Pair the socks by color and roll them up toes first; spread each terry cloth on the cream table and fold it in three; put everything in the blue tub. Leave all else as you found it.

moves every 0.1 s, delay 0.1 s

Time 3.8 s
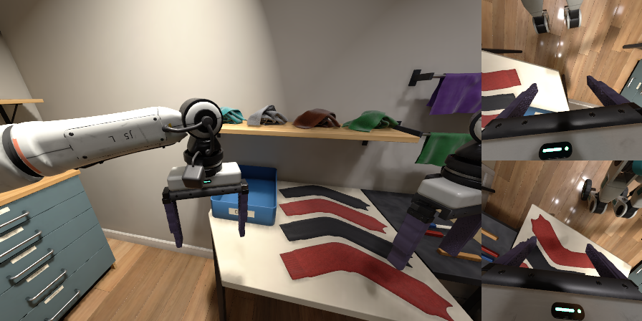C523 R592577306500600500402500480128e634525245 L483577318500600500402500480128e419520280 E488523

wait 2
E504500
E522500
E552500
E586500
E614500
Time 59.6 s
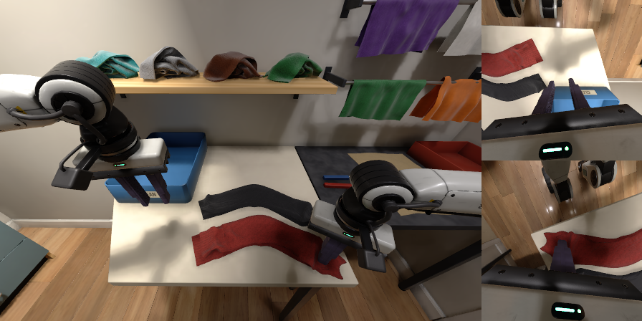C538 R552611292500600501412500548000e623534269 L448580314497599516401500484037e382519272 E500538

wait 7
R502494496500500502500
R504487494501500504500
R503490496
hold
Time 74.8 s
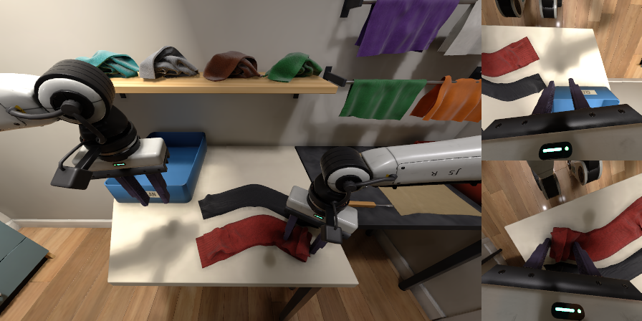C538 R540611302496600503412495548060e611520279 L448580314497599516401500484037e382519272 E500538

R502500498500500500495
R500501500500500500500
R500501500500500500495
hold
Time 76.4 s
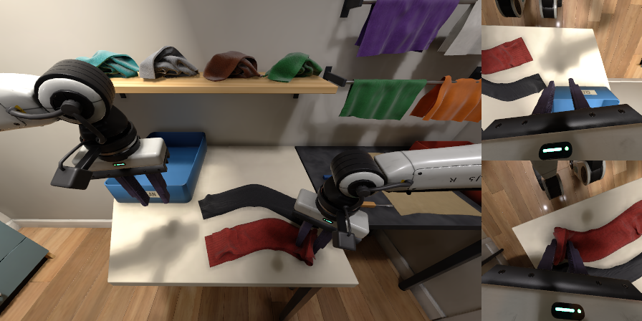C538 R543611300496600503412495548028e614520276 L448580314497599516401500484037e382519272 E500538

hold
hold
R500500500500500500495
hold
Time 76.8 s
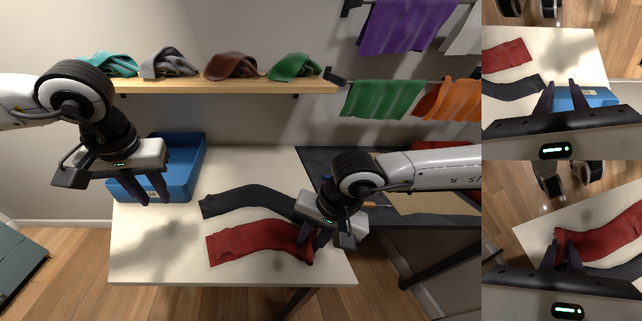C538 R543611300496600503412495548019e614520276 L448580314497599516401500484037e382519272 E500538

hold
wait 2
R500500500498500497500
R500499501496500493497
R499498501494500490500
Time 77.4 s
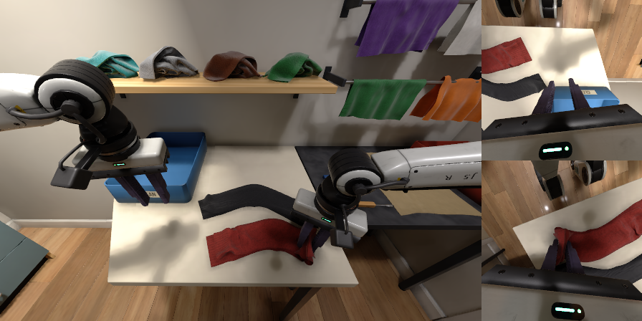C538 R543611300499600501412499548019e613520277 L448580314497599516401499484037e382519272 E500538

R499496501493500488500
R498496501493500486500
R497496501493500486500e462491521
R497496502492500486500
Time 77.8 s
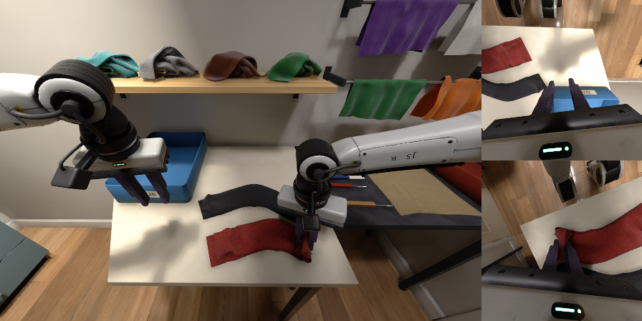C538 R542609300518598490414520547016e600517286 L448580314497599516401499484037e382519272 E500538

R498496502492500486500
R497497502493500486500
R496497502493500486500
R495497502493500486500
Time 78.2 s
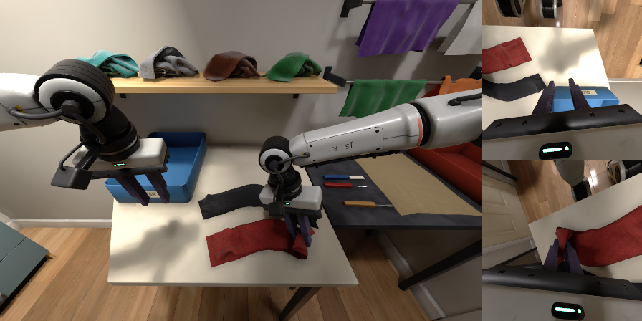C538 R541607301538590479421544543016e583516294 L448580314497599516401499484037e382519272 E500538

R495496503493499486500
R495496503492499486500
R494497504493500486500
R492499504493500487500
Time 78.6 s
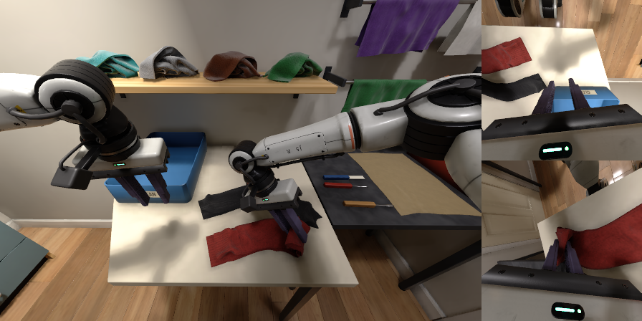C538 R539606302557576469433565536016e566520299 L448580314497599517401499484037e382519272 E500538

R492501505493500487500
R493502504494500489500
R494502503496500492500
hold
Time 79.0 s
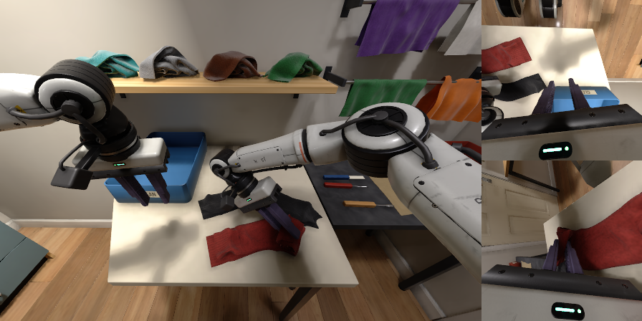C538 R535606304569561462446579529016e550529300 L448580314497599516401499484037e382519272 E500538

hold
hold
hold
hold
R502501499
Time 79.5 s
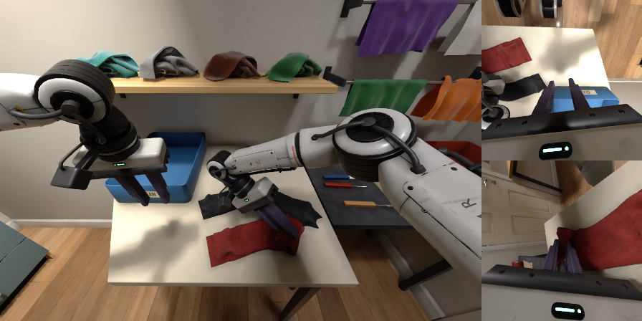C538 R535606305570560461447580529016e547531300 L448580314497599516401500484037e382519272 E500538

R505501497500499499500
R508500496499499498500
R509500495499500498500
R510501494499500498500
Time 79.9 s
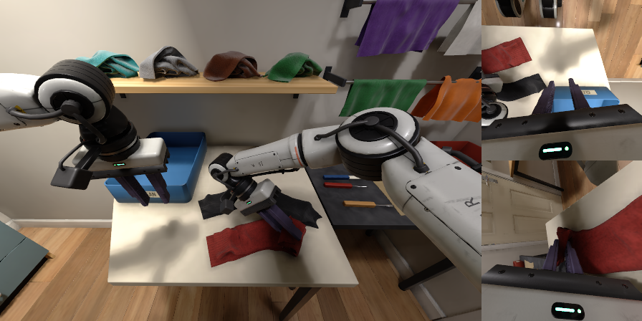C538 R538606303571558462448581528016e548531300 L448580314497599516401500484037e382519272 E500538

R510501495e506495500
R508500496500500499500
R506500497
R503501498499500499500
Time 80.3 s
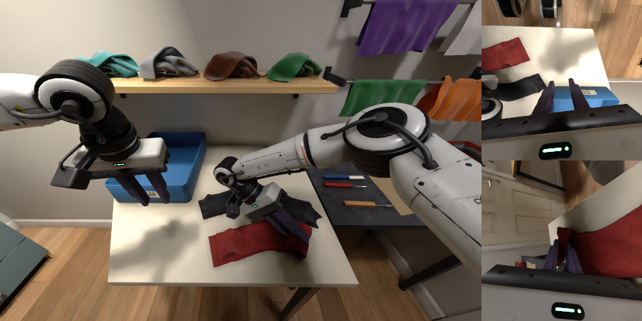C538 R541607301573557462450582527016e551529300 L448580314497599516401500484037e382519272 E500538

R501500500
hold
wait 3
R499500500500500500510
R496497501501501500500
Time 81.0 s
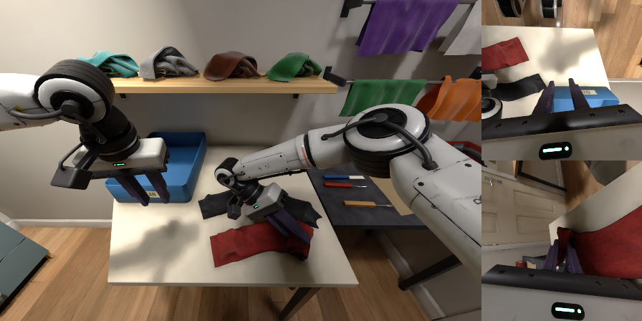C538 R542607301573556461451583527016e551530300 L448580314497599516401500484037e382519272 E500538

R492494504501501501500
R486490508501500503500
R482488509502500504500
R486488507504500506500
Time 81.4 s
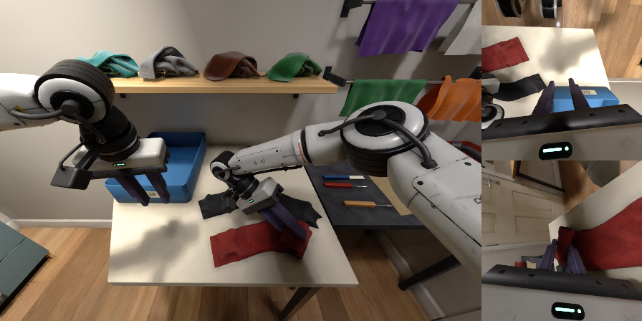C538 R537603303571559461448581528026e549529300 L448580314497599516401500484037e382519272 E500538

R492490504505500508500
R497491502506500511500
R500492501506500513500
R502492499507500514500
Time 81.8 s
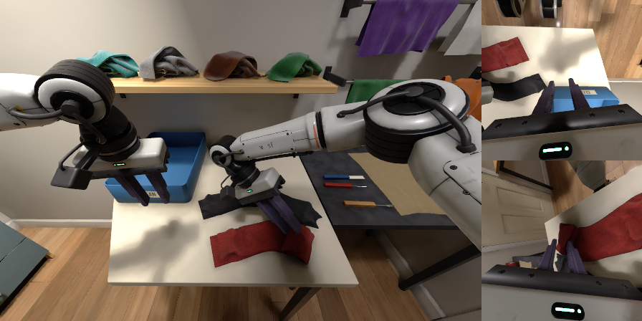C538 R534599305562571467438570535026e554522299 L448580314497599516401500484037e382519272 E500538

R502493499507501514500
R503494499507501514500
R503495498507500513500e535484490
R503497498507500513500e535486488
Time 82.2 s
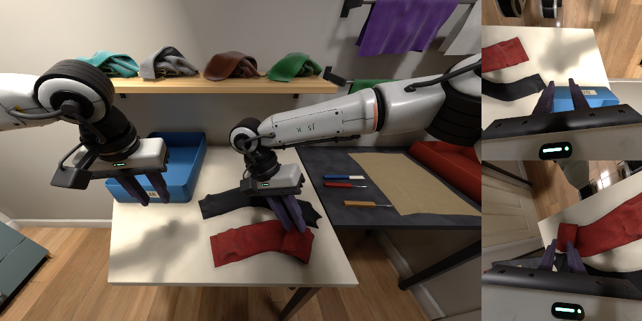C538 R535596304545586476425551542026e570514296 L448580314497599516401500484037e382519272 E500538

R503498498507500514500
R503500499507500514500
R503500499507500513500
R503501498507500513500
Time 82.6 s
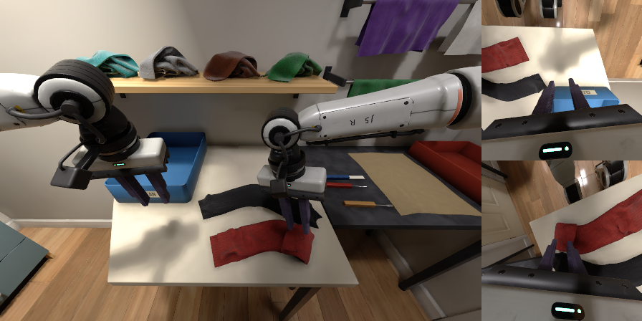C538 R536595304526596487416529546026e586510291 L448580314497599516401500484037e382519272 E500538

R504501498507500514500
R504500498507500514500
R504499497507500513500
R505500497507500513500
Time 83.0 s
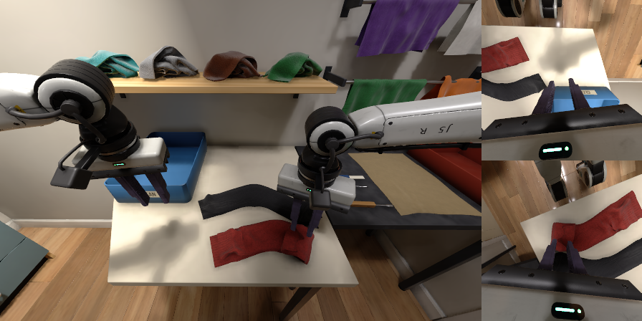C538 R538595303505600498412505548026e603511282 L448580314497599516401500484037e382519272 E500538

R506500497507500513500
R505500497506500511500
R503500498504500508500
hold
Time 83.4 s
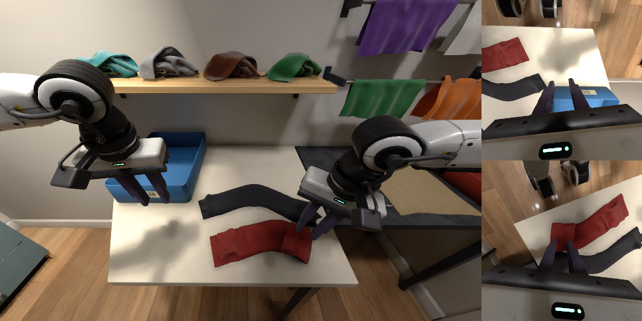C538 R540595302487599508413484547026e618517271 L448580314497599516401500484037e382519272 E500538

R500500500
R499500500500500500500
R500500500
hold
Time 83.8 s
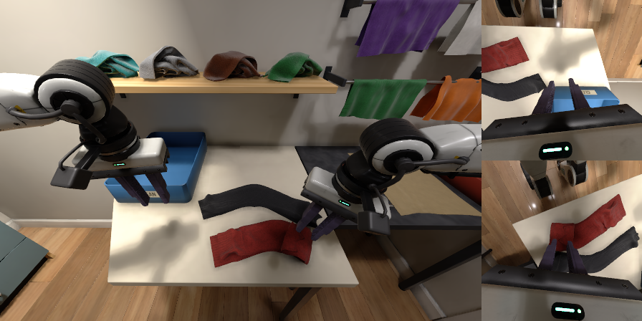C538 R540595301485598509414482547026e620518268 L448580314497599516401500484037e382519272 E500538

L502500499500500500504
L511501494499499499500
L522502489498498499500
L534505484497497498500
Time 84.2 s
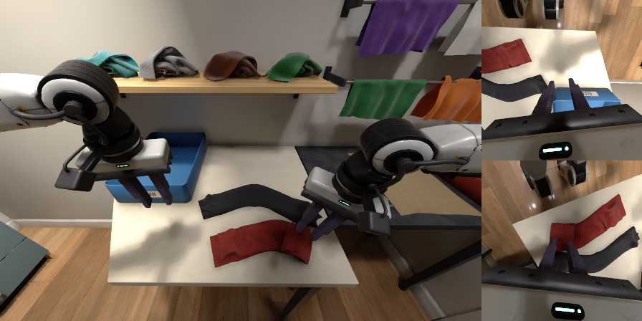C538 R540595302485598509414482547026e620518268 L452580312497599515401500483038e383519273 E500538

L542508480496496497500
L542513480496496497500e527495522
L538516483496496497500e527497520
L534519486496496497500
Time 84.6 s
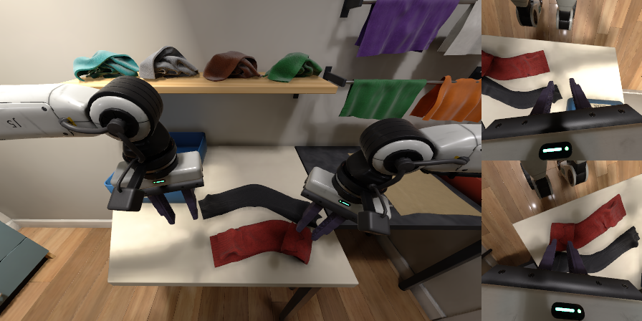C538 R540595302485598509414482547026e620518268 L469585304500599510403502477041e393517282 E500538

L531522489495496497500
L527523492495496496500
L522524495496497496500
L518528498498498497500
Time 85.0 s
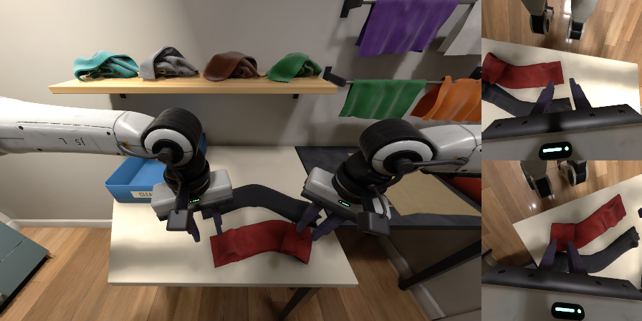C538 R540596301485598509414482547026e620518268 L482595299504600503404504471041e404520290 E500538

L515532501
L510529502
L505522503e505509504
L502512502e501502501
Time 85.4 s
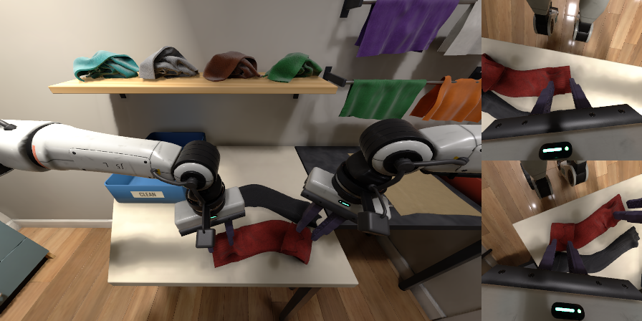C538 R540596301485598509414482547026e620518268 L487607299505600502405506470041e409527294 E500538

Le500501500
hold
hold
L500500501
L500502501
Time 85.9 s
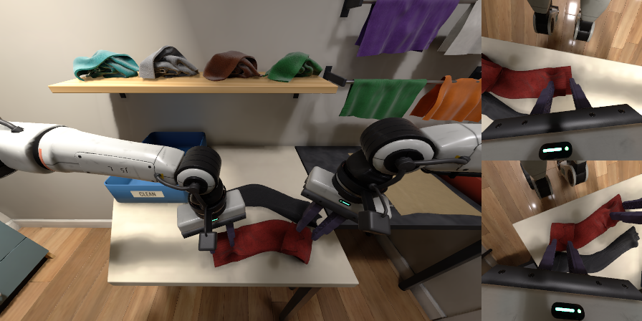C538 R540595302485598509414482547026e620518268 L488609300506600502405506470041e410528295 E500538

L500504500
L500506500
L500506500
L500506500
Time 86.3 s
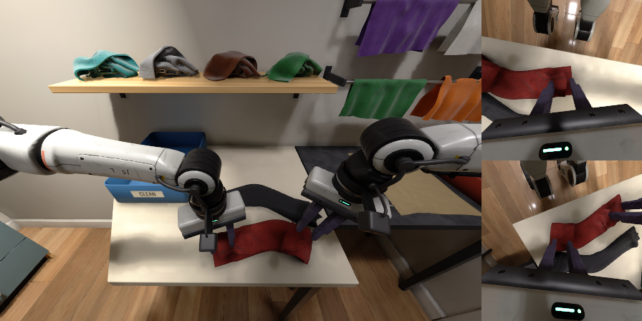C538 R540595302485598509414482547026e620518268 L488611300506600502405506470041e410529295 E500538

L500506500
L500506500
hold
L500506500500500499500
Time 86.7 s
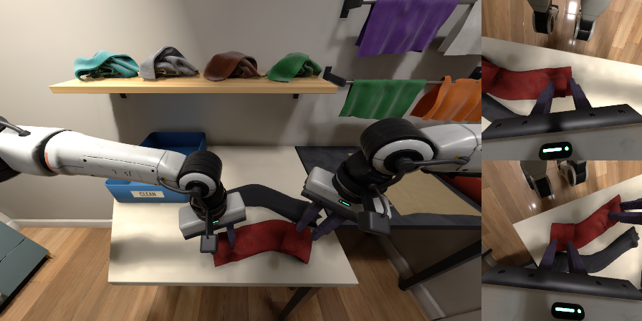C538 R540595302485598509414482547026e620518268 L488611300505600502405506470041e411529295 E500538

hold
hold
L500505500500500499497
L500504500
L500504500500500500496
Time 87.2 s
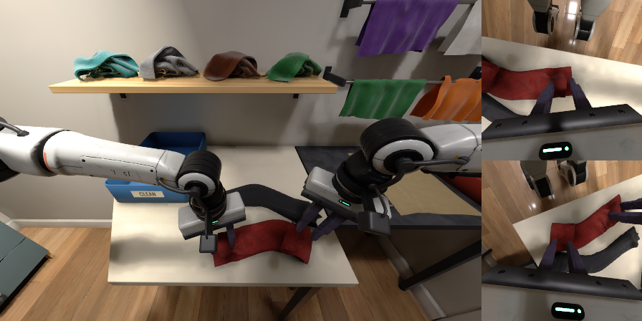C538 R540595302485598509414482547026e620518268 L488611300506600502405506470041e410529295 E500538

hold
L500503500
L499503500499500499497
hold
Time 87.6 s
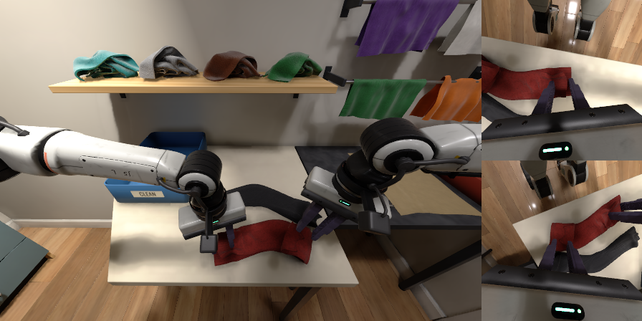C538 R540595302485598509414482547026e620518268 L488611300506600502405506470034e410529295 E500538

L500503500500500500497
hold
R500500500 L499504499500500500497
hold
